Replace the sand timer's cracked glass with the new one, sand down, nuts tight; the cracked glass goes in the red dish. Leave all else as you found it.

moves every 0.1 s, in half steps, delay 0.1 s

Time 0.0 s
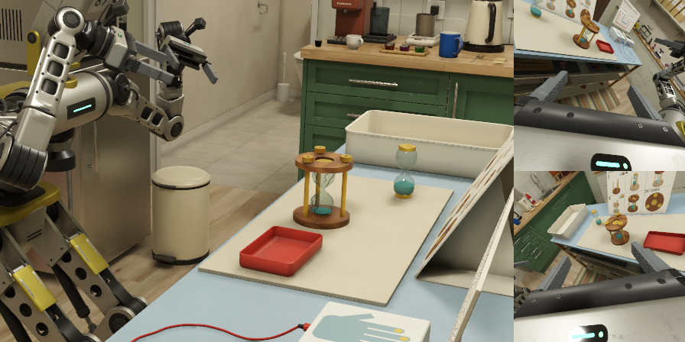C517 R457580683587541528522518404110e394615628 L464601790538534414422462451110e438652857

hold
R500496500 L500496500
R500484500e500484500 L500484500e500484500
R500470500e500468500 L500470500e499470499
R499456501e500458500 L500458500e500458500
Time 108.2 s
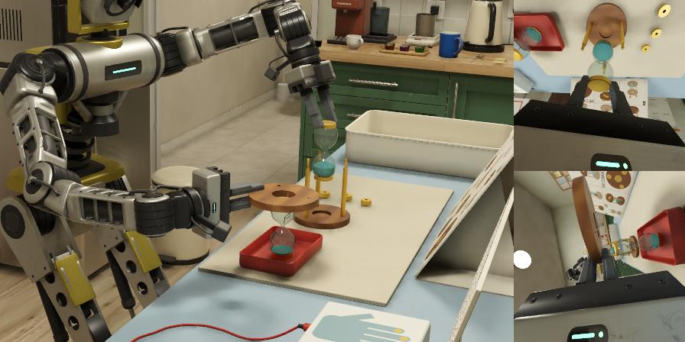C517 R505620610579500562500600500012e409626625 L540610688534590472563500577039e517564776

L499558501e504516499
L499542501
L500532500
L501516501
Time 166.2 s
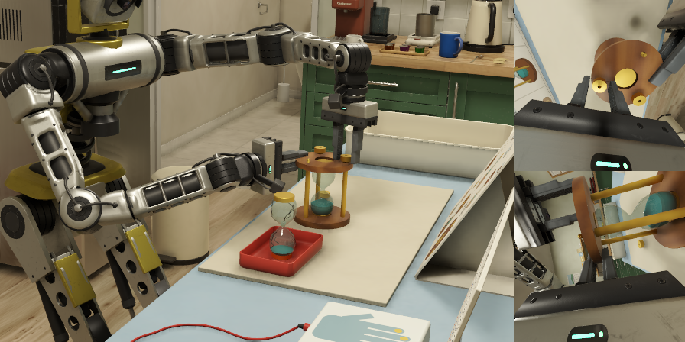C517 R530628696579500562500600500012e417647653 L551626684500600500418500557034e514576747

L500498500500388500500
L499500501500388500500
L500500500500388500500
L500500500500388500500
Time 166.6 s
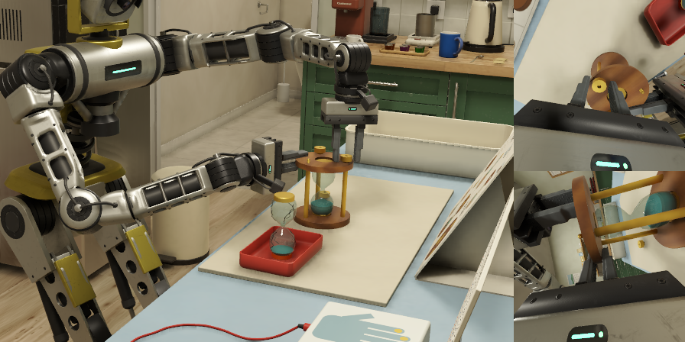C517 R530628696579500562500600500012e417647653 L551626685500600500403500476034e514574747

L500500500500388500500
L500500500500388500500
L500500500500388500500
L500498500501388499500
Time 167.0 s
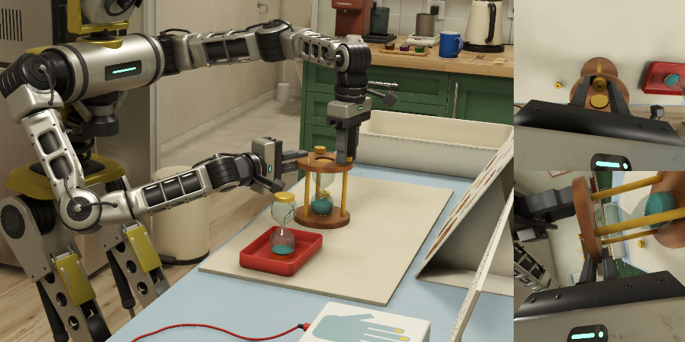C517 R530628696579500562500600500012e417647653 L551626685500600500453500412034e513573747

L500498500500388500500
L500500500500388500500
L499502501501388501500
L500500500500388500500
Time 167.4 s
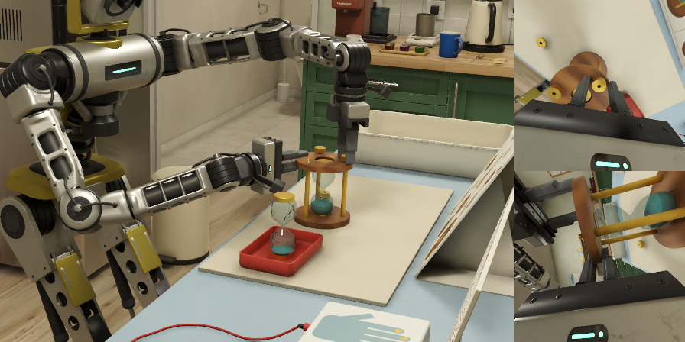C517 R530628696579500562500600500012e417647653 L551626685500600500536500407034e513572747

L500500500500388500500
L500500500500388500500
L500500500500396500466
L500498500500436500500
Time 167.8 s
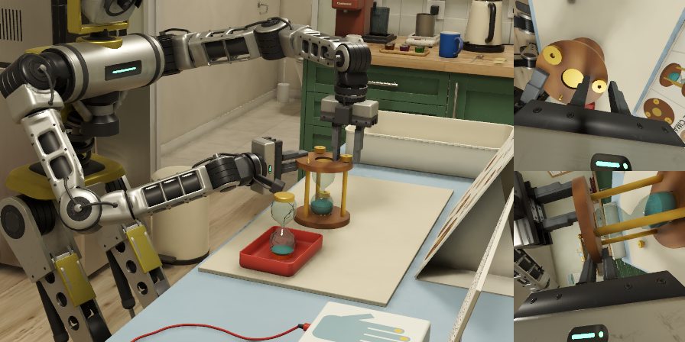C517 R530628696579500562500600500012e417647653 L551626685500600500594500465034e513572746

L500500500500478500500
L500500500500496500500
L500500500500508500500
L500500500500548500500
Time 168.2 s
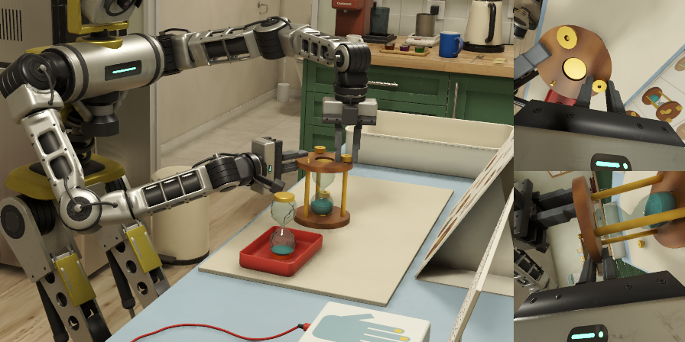C517 R530628696579500562500600500012e417647653 L551626685500600500600500493024e513571746

L500500500500590500500
L500500500500608500500e499496499
L500500500500610500500
L500500500500612500500
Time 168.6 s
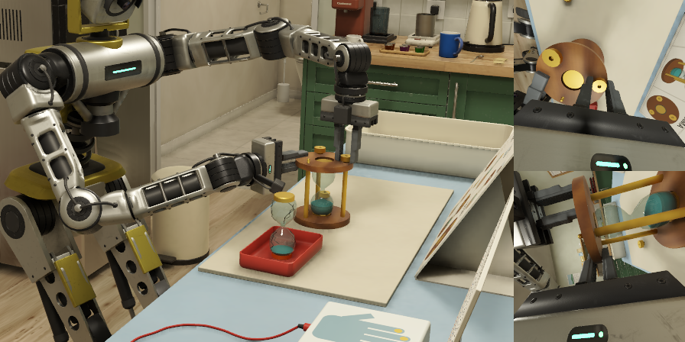C517 R530628696579500562500600500012e417647653 L551626685500600500581500441024e513571746

L500500500500612500500
L500500500500612500500
L500500500500612500500
L500500500500612500500
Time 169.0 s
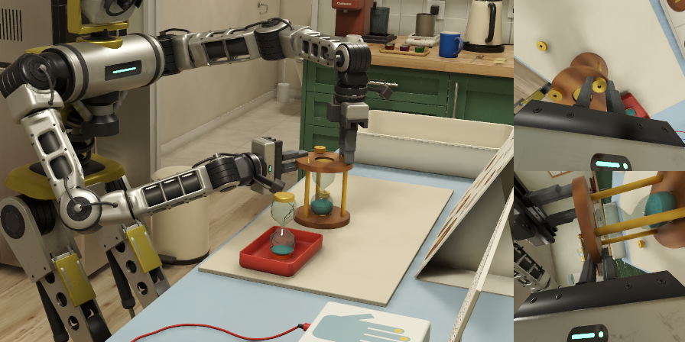C517 R530628696579500562500600500012e417647653 L551626685500600500510500400024e513572746

L500500500500612500500
L500500500500612500500
L500500500500612500500
L500500500500612500500
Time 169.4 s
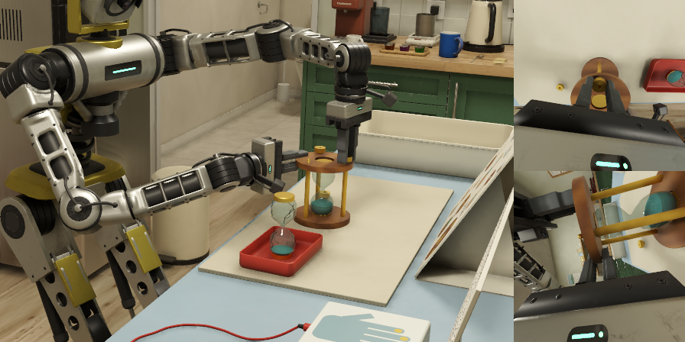C517 R530628696579500562500600500012e417647653 L551626685500600500432500427024e513574746

L500500500500614500500
L500500500500614500500
L500500500500612500500
L500500500500612500500
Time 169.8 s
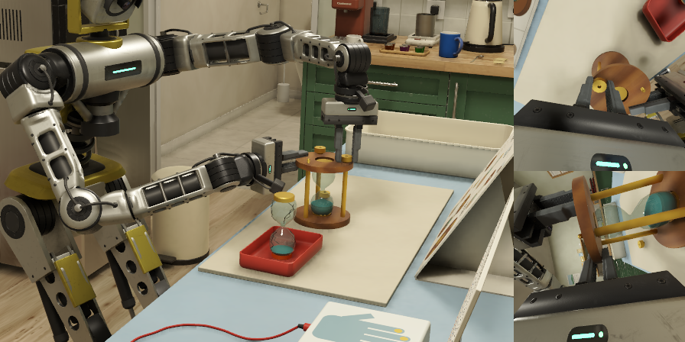C517 R530628696579500562500600500012e417647653 L551626684500600500400500502024e514575747

L500500500500614500500
L500500500500614500500
L500500500500614500500
L500500500500614500500
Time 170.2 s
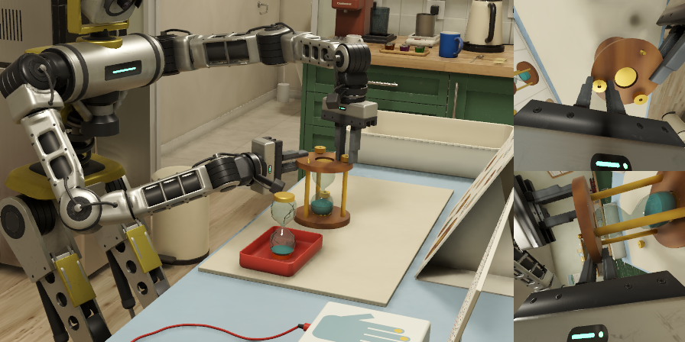C517 R530628696579500562500600500012e417647653 L551626685501600500435500576023e514576747

L499500501500614500500
L499500501500614500500
L499500501501614501500
L500500500501614501500
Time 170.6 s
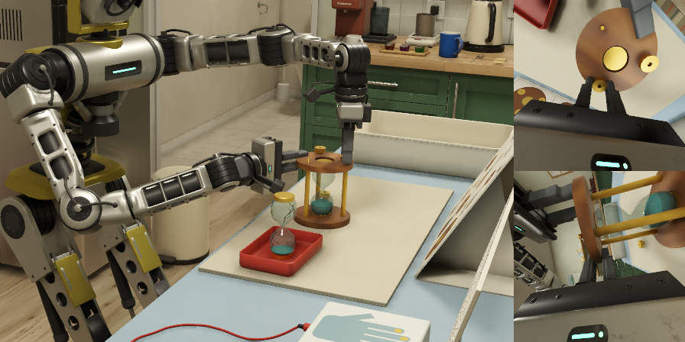C517 R530628696579500562500600500012e417647653 L551626684501600499514501599025e514576747

L500500500500606500500
L500500500500568500500
hold
hold
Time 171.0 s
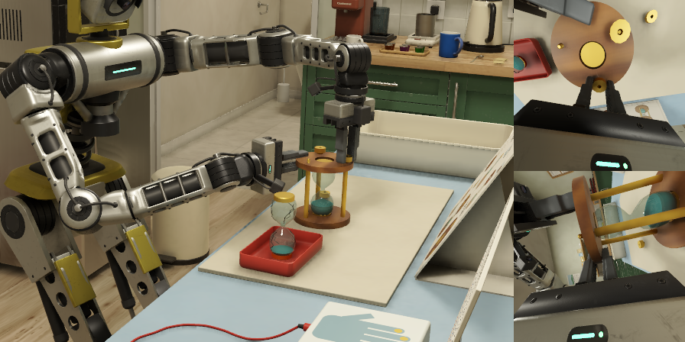C517 R530628696579500562500600500012e417647653 L551626685500600500574500567024e514577747

hold
L500500500500502500510
hold
hold
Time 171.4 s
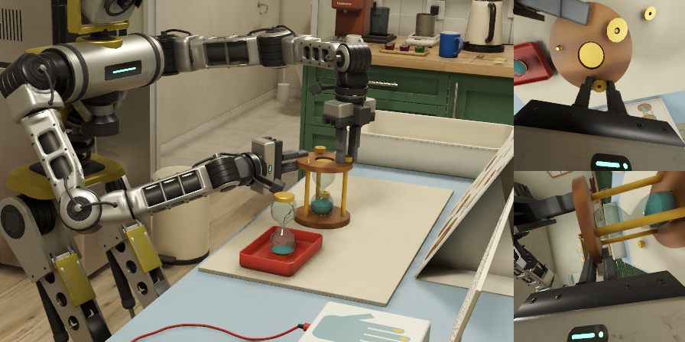C517 R530628696579500562500600500012e417647653 L551626685500600500576500565034e514577746

hold
L500488500500492500500
L500468500500482500500
L497458514500456500506e501470516
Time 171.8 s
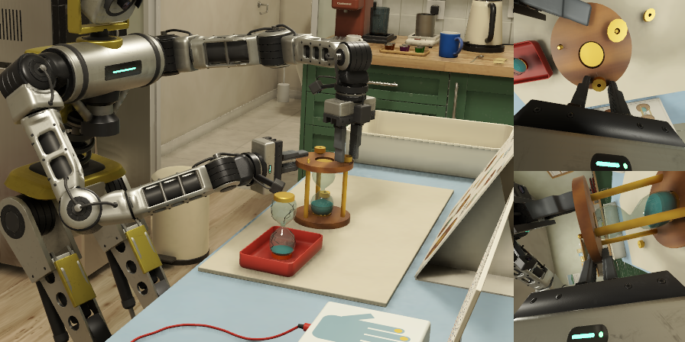C517 R530628696579500562500600500012e417647653 L551624685500600500573500568034e514577746

L493464537501424499500
L492478562501402499500
L489492576500396500500
L486498584499394501500
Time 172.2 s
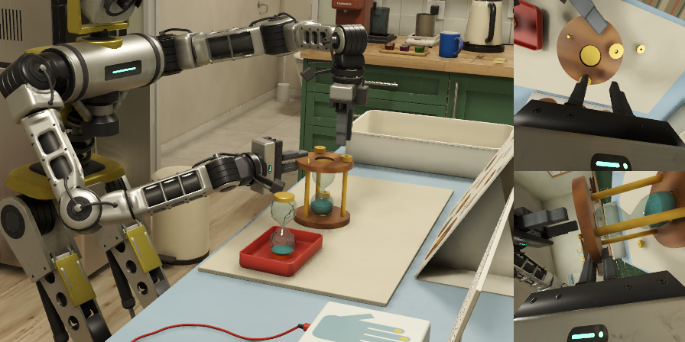C517 R530628696579500562500600500012e418647653 L549618694501600500523500597040e516571756

L484500586500394500500
L486506582501394501500
L489512576501392501500
L490520566500392500500e495500571
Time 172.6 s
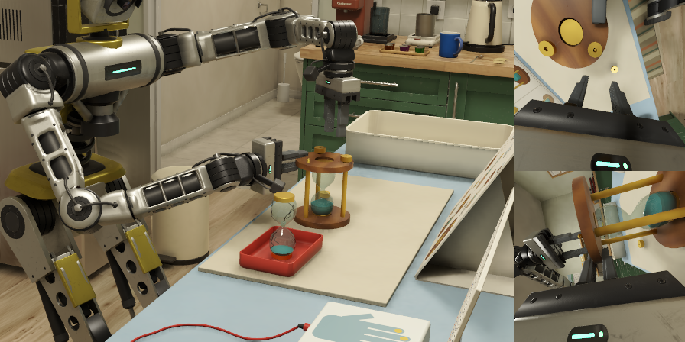C517 R530628696579500562500600500012e418647653 L546618712501600500446500584040e519570777

L491530555500394500500e494502558
L493542545500394503500e495510545
L494552535501394501500
L496564523500394500500
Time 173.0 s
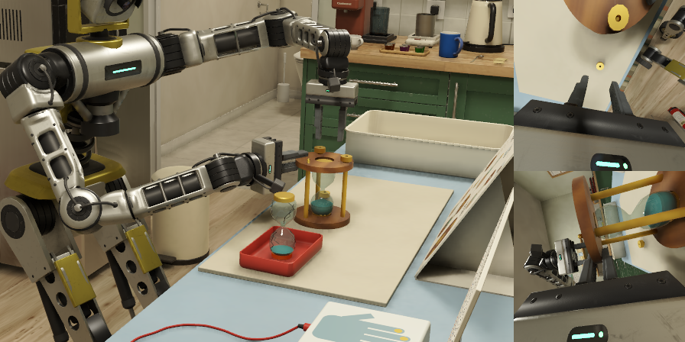C517 R530628696579500562500600500012e417647653 L545626724500600500402500519040e518571790

L498576510500394500500
L500582503500396500500
L500582500501398499500e505522493
L500570500500420500500e503516494
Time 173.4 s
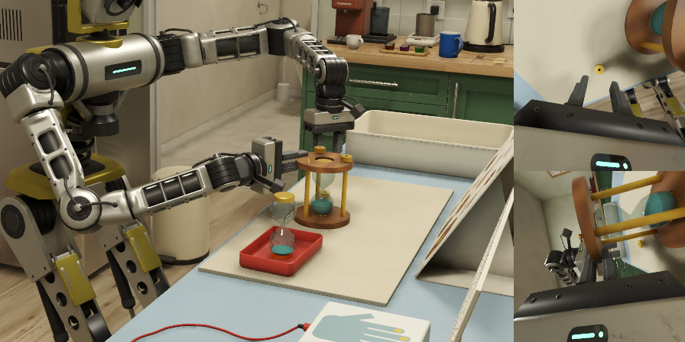C517 R530628696579500562500600500012e417647653 L544643726500600500418500443040e518577793

L500552500500454500500
L500532500500482500500
hold
L500502500499500499500
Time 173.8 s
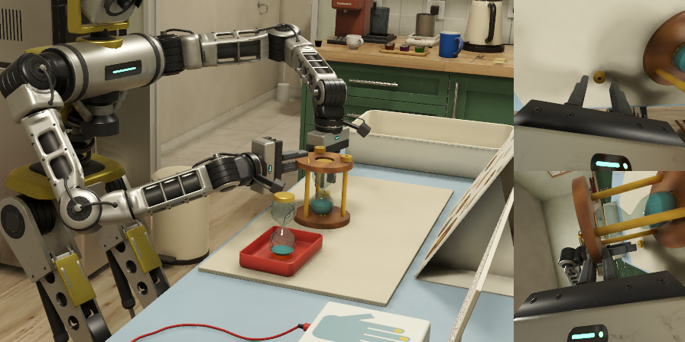C517 R530628696579500562500600500012e417647653 L544653726500600500439500421040e519580791

hold
hold
hold
L500514497
L500528497500500500494
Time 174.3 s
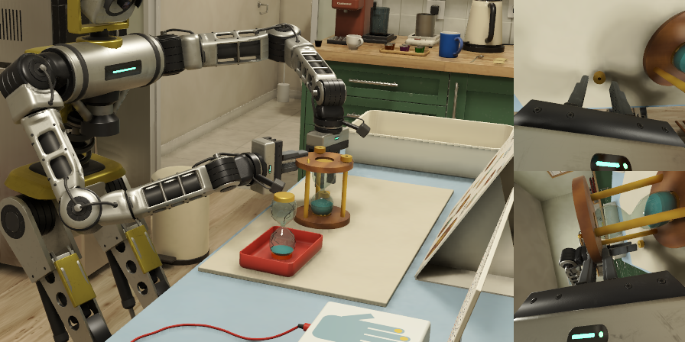C517 R530628696579500562500600500012e418647653 L544653726500600500439500421040e519580792

L500532500
L500526500
L500514500
L500504500
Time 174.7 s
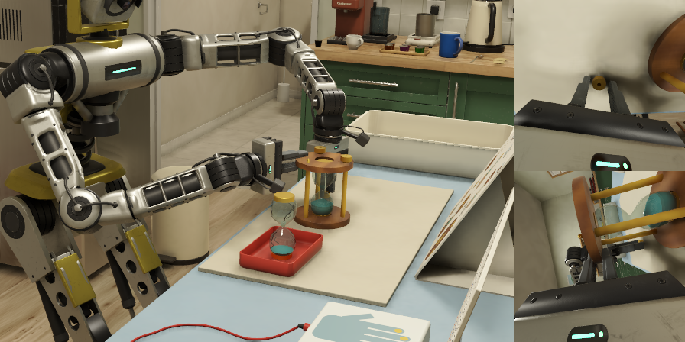C517 R530628696579500562500600500012e417647653 L544659726500600500439500421034e520583790

hold
L500500500500500500466
hold
hold
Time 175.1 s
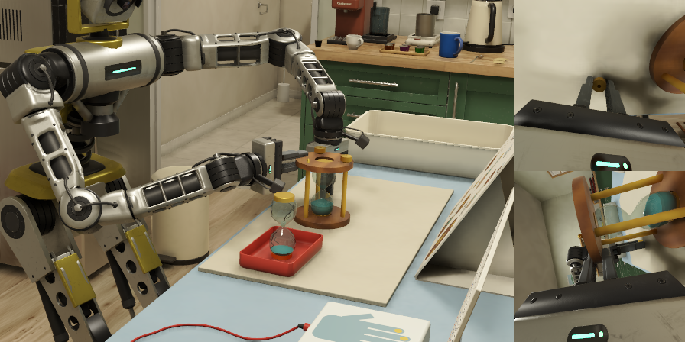C517 R530628696579500562500600500012e418647653 L544659726500600500439500421024e520583790

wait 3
L500474500
L500446500500496500500
L500420500500476500500
L500404500501456501500
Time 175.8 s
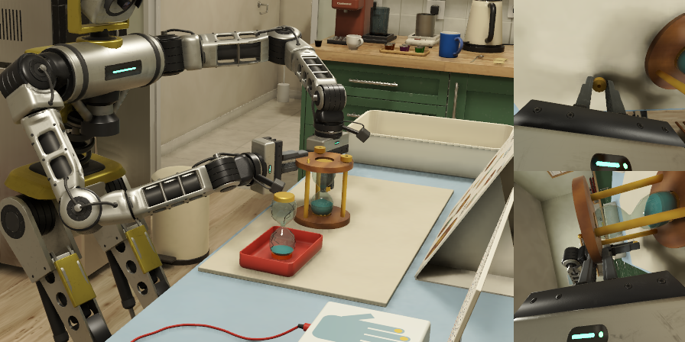C517 R530628696579500562500600500012e417647653 L544654726500600500440500420023e519581791

L500394500501438501500
L500394497500426500500e492452500
L496396487500416500500e492448486
L491404470501408501500
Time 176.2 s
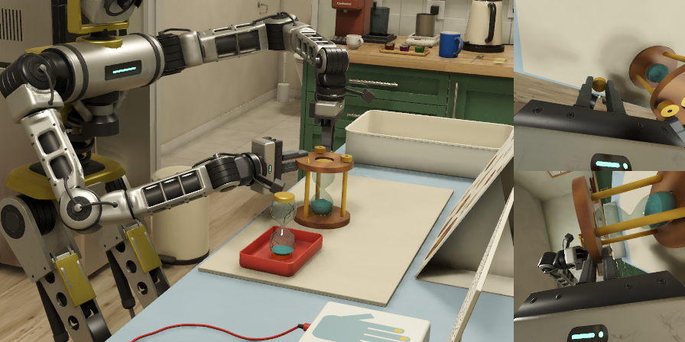C517 R530628696579500562500600500012e417647653 L544632725500600499479499402023e518572793

L482430443501404501500
L475458417501404499500
L471484401501410499500
L470500397500416500500
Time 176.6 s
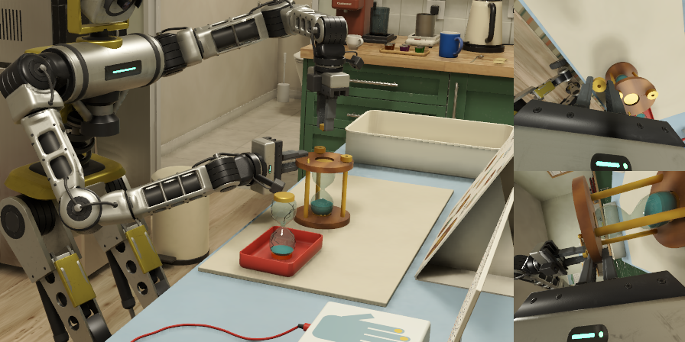C517 R530628696579500562500600500012e418647653 L541616714500600500548500412023e517563782

L468508398499420501500
L470508403499424499500
L474510413499434499500
L479516430500446500500
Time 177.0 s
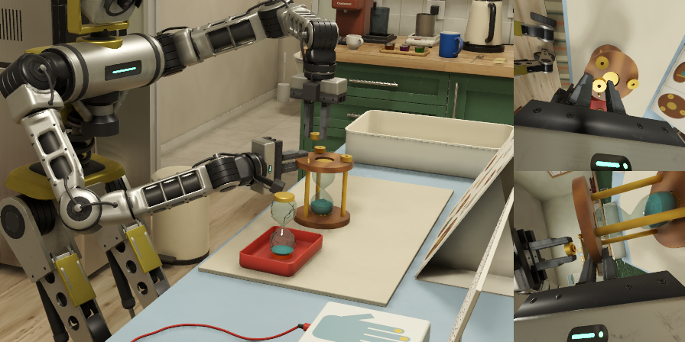C517 R530628696579500562500600500012e418647653 L534616692500600500590500456023e515561761

L487524457500468500500e487504457
L495528483500486500500
L499518496
hold
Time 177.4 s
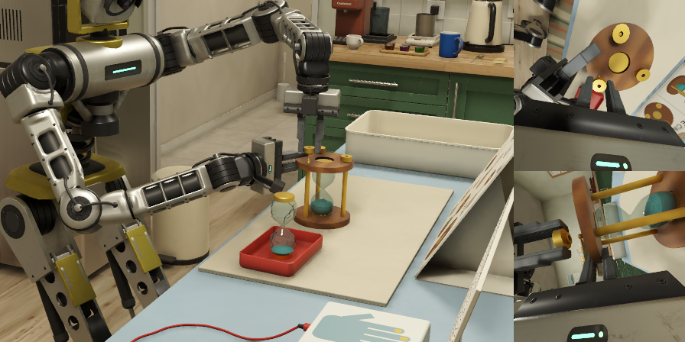C517 R530628696579500562500600500012e417647653 L531621681500600501598500482023e512563751

hold
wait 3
L501500501
L501504501
L500508500
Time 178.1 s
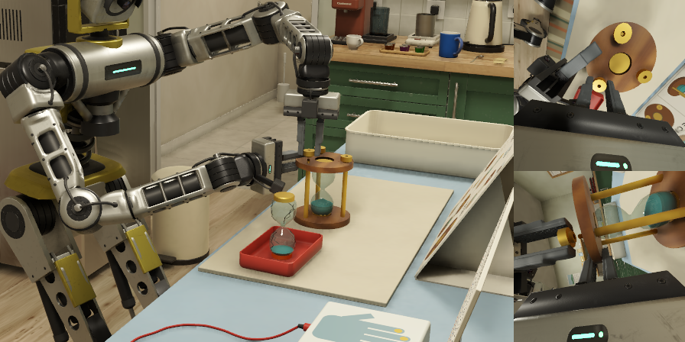C517 R530628696579500562500600500012e417647653 L531622681500600500598500482023e512563751

L500510500
L499512501
L499514501
L500500500
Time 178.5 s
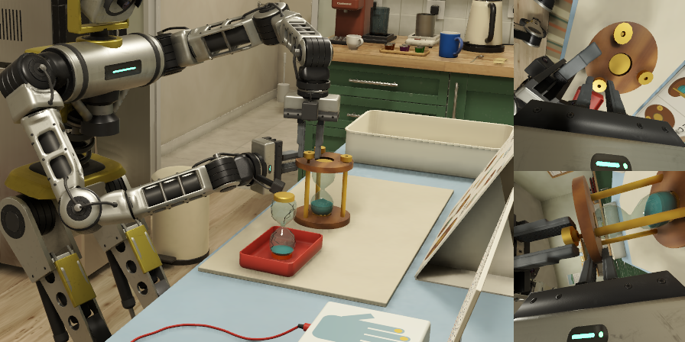C517 R530628696579500562500600500012e417647653 L531623681500600500598500482023e512563751

hold
L500500500500500500500
hold
R500500500
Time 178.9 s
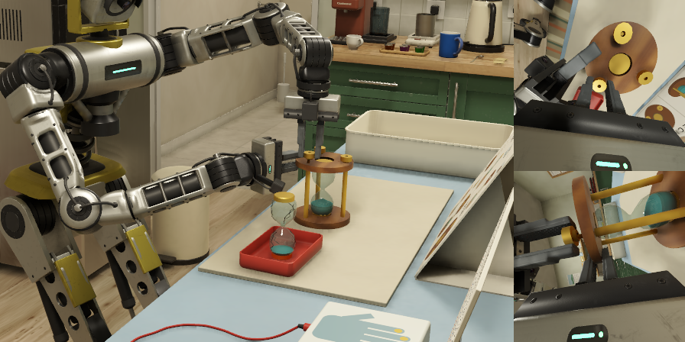C517 R530628696579500562500600500012e417647653 L531623681500600500598500482023e512564751

hold
hold
L499496501
L499492501
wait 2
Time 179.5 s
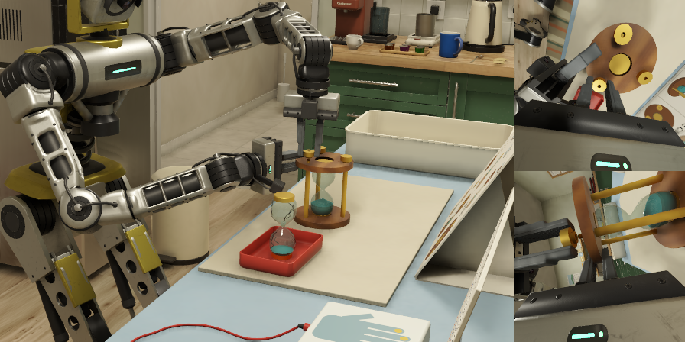C517 R530628696579500562500600500012e417647653 L531622681500600500598500482023e512563751

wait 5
L501502499
L500506500
L500510500
L501512501
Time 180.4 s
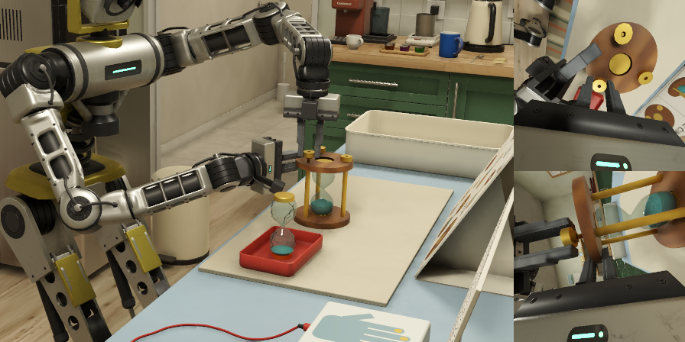C517 R530628696579500562500600500012e417647653 L531623681500600500598500482023e512563751

L501512501
hold
hold
L501502499500548500500
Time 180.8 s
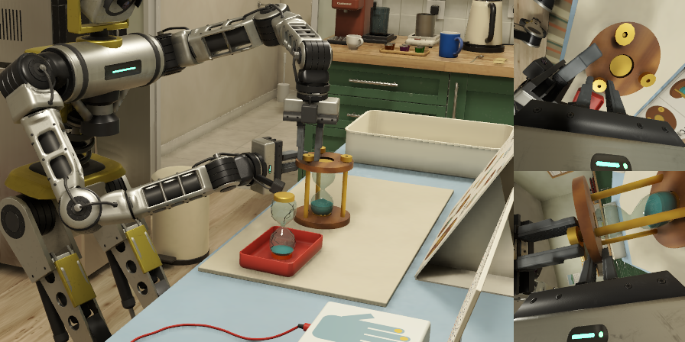C517 R530628696579500562500600500012e417647653 L531625681500600500598500482023e513564751

L501502499500596500500
L501502499499614499500
L500502500497616500500
L500502500499616501500
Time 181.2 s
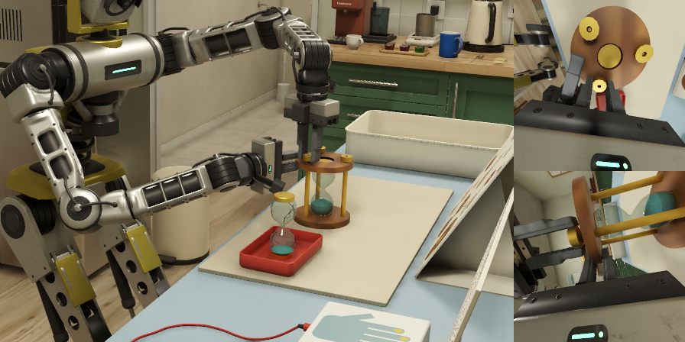C517 R530628696579500562500600500012e417647653 L531625681500600500565500424023e513566751

L500502500500616500500
L500502500500616500500
L501502501500614500500
L501502501500614500500
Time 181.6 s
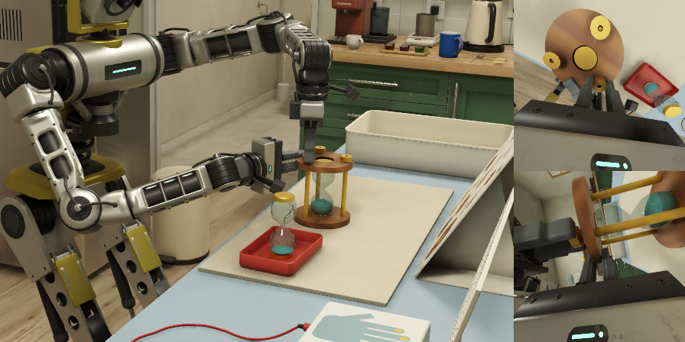C517 R530628696579500562500600500012e417647653 L531625681500600500483500401023e514569752

L501502501499616501500
L501502501499616501500e503506500
L501502501500614500500
L501502501500614500500
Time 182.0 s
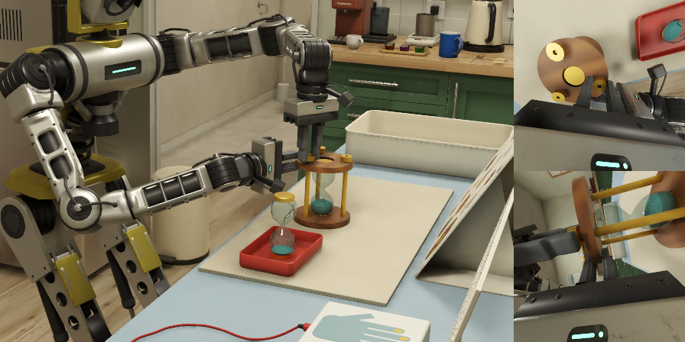C517 R530628696579500562500600500012e417647653 L531625681500600500414500449023e515571752

L501502501500616500500
L501502501500616500500
L501500501499614501500
L501500501499614501500
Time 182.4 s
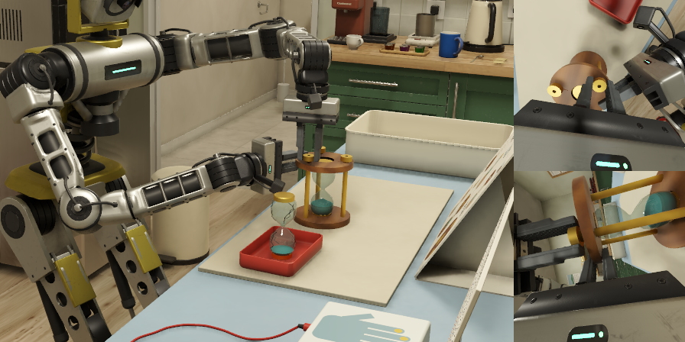C517 R530628696579500562500600500012e417647653 L531625681500600500406500533023e515573752

L501500501500616500500
L501500501500616500500
L501500501500616500500e500500500
L503500500500616500500
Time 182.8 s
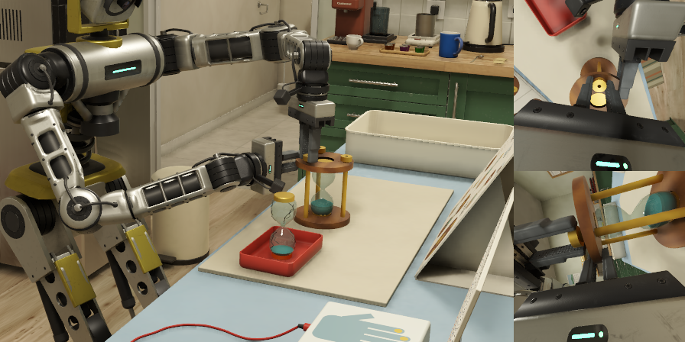C517 R530628696579500562500600500012e417647653 L530625681500600500464500593023e516575752

L503500500500614500500
L503500500500614500500
L503500500500616500500
L503500500500616500500
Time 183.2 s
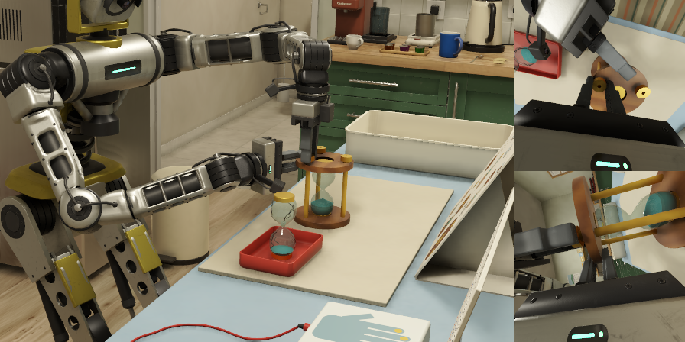C517 R530628696579500562500600500012e418647653 L531625681500600500549500587023e516575752

L503500500499606501500
L503500500499566501500
L503500500500524500500
hold
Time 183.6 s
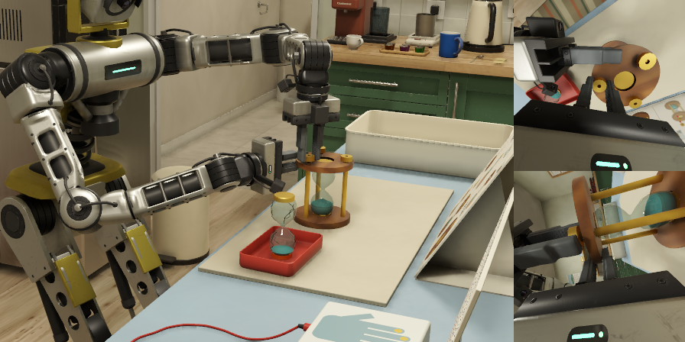C517 R530628696579500562500600500012e418647653 L531625681500600500591500543023e516577752

hold
L500500500500500500500
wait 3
L500500500500500500511
hold
hold
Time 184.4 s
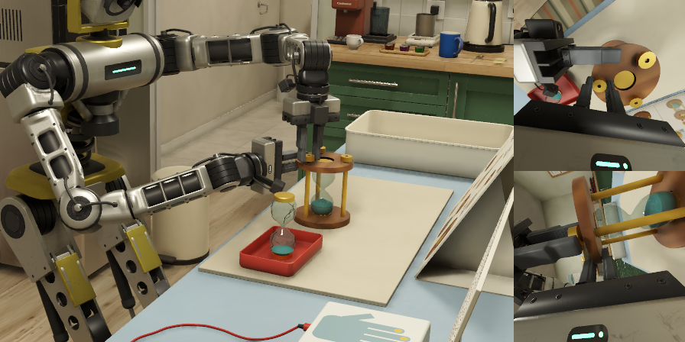C517 R530628696579500562500600500012e417647653 L531625681500600500591500542032e516577752

L500500500
L500500500500496500500
L500500500500458500500
L501500499500412500500
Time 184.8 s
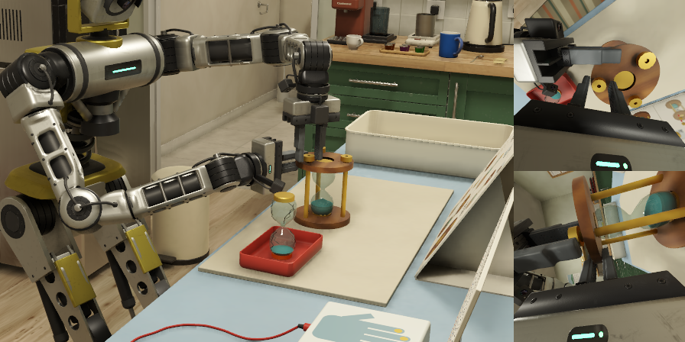C517 R530628696579500562500600500012e417647653 L531625681500600500589500546034e516577752

L501500499500390500500
L500500500500384500500
L500500500501382499500
L500500500501384499500
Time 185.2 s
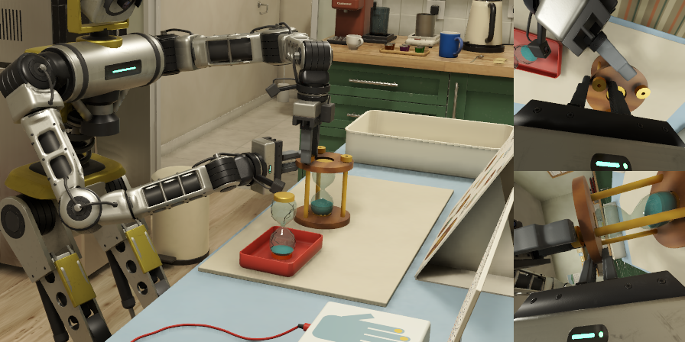C517 R530628696579500562500600500012e417647653 L531625681500600500526500597034e516576752

L500500500500384500500
L500500500500382500500
L500500500500382500500
L500500500500384500500e499488501
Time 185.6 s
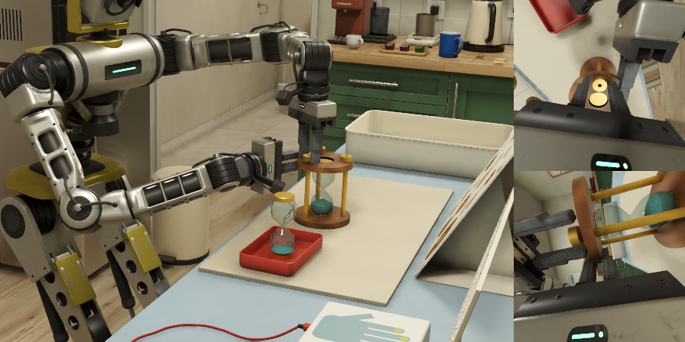C517 R530628696579500562500600500012e417647653 L531625681500600500442500581034e516575752

L500500500500384500500
L500498500501384499500
L499500501501384499500
L500500500500382500500
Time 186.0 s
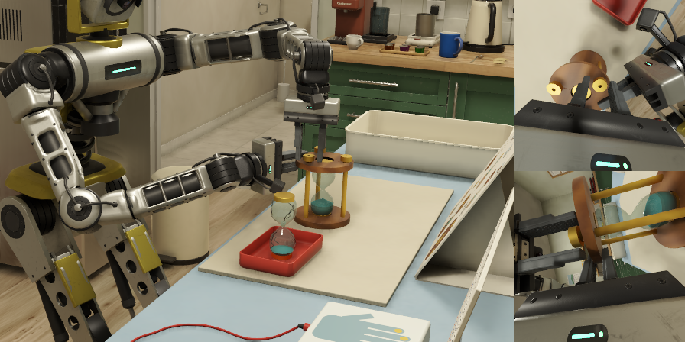C517 R530628696579500562500600500012e417647653 L531625681500600500400500507034e516573752

L500500500500382500500
L500500500500384500500
L500500500500384500500
L500500500500382500500
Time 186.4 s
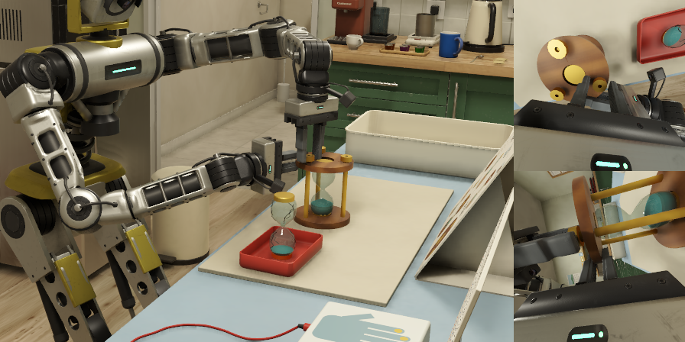C517 R530628696579500562500600500012e417647653 L531625681500600500431500427034e515572752

L500500500501382499500e496486498
L500500500501384499500
L500500500500384500500
L500500500500384500500
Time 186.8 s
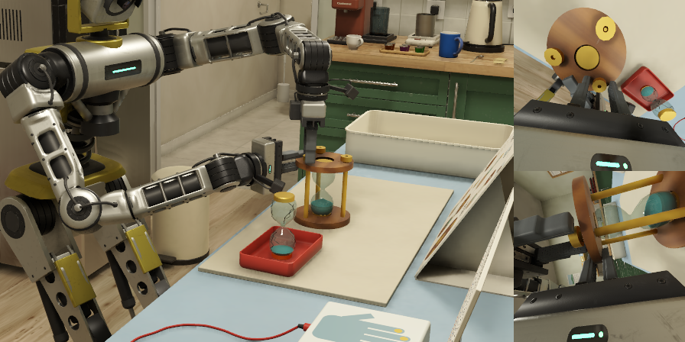C517 R530628696579500562500600500012e417647653 L531625681500600500513500401034e515570752

L500500500500384500500
L500500500500384500500
L500500500501382501500
L500500500500386500466
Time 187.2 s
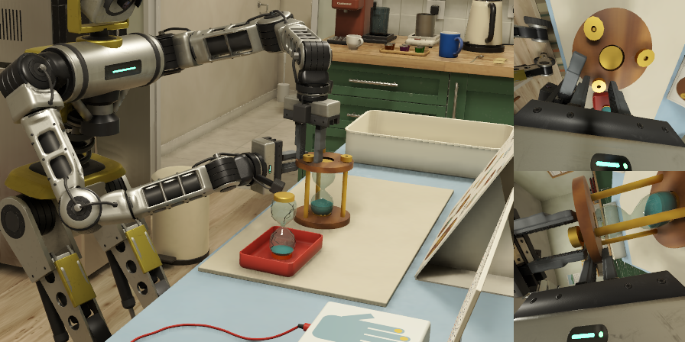C517 R530628696579500562500600500012e417647653 L531625682500600500585500447034e514568752

L500500500500422500500
L503500500500468500500e496490498
hold
L503500500500504500500
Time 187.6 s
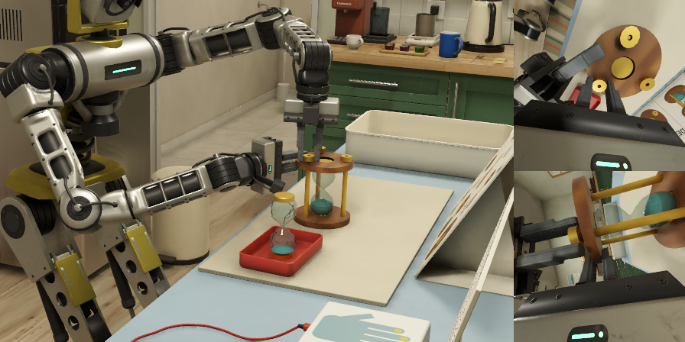C517 R530628696579500562500600500012e417647653 L531625681500600500600500491024e514566752

L503500500500542500500
L501500501500588500500
L501500501500612500500
L501500501500618500500
